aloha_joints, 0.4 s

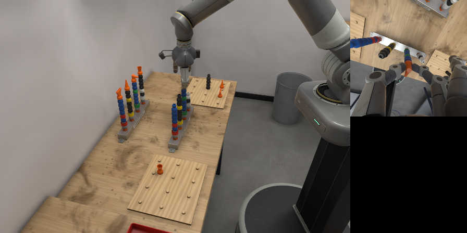R joints 9 34 -27 97 0 60 36, 556 -296 222, 0 -6 -100, -6 -100 6, 11, tips 0 -18 175, 30 106 171, 0 16 177, -30 107 170. Torso joints 804. Base. Camera 708 776 840, -8 -80 -60, -99 12 -2
[0.153, 0.600, -0.480, 1.686, -0.006, 1.048, 0.624, 0.07, 0.000, -0.018, 0.175, 0.030, 0.106, 0.171, 0.000, 0.016, 0.177, -0.030, 0.107, 0.170, 0.804, 0.000, 0.000, 0.000]

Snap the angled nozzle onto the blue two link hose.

[0.150, 0.596, -0.483, 1.685, -0.012, 1.056, 0.624, 0.00, 0.000, -0.013, 0.174, 0.030, 0.104, 0.172, 0.000, 0.006, 0.175, -0.030, 0.104, 0.171, 0.804, 0.000, 0.000, 0.000]
